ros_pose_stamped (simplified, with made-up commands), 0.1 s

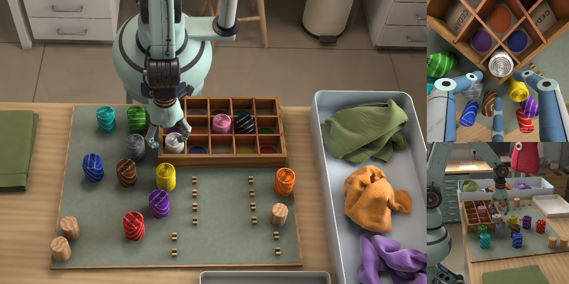R 349 5 950, 0 0 -100, 97 23 0, 62, tips 0 -39 146, 33 19 147, -34 20 147. Base. Camera 1279 6 2206, -58 8 -81, 7 100 5
pose: {position: {x: 0.3491, y: 0.0047, z: 0.9498}, orientation: {x: -0.622, y: -0.783, z: -0.002, w: 0.000}}
gripper: {position: 0.0616}
thumb: {thumb_x: 0.0000, thumb_y: -0.0388, thumb_z: 0.1465}
index: {index_x: 0.0333, index_y: 0.0195, index_z: 0.1468}
middle: {middle_x: -0.0337, middle_y: 0.0197, middle_z: 0.1469}
base: {forward: 0.0000, left: 0.0000, turn_left: 0.000}

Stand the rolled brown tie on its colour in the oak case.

pose: {position: {x: 0.3746, y: -0.0367, z: 0.9598}, orientation: {x: -0.622, y: -0.783, z: -0.001, w: 0.000}}
gripper: {position: 0.0626}
thumb: {thumb_x: 0.0000, thumb_y: -0.0391, thumb_z: 0.1462}
index: {index_x: 0.0339, index_y: 0.0199, index_z: 0.1469}
middle: {middle_x: -0.0342, middle_y: 0.0202, middle_z: 0.1472}
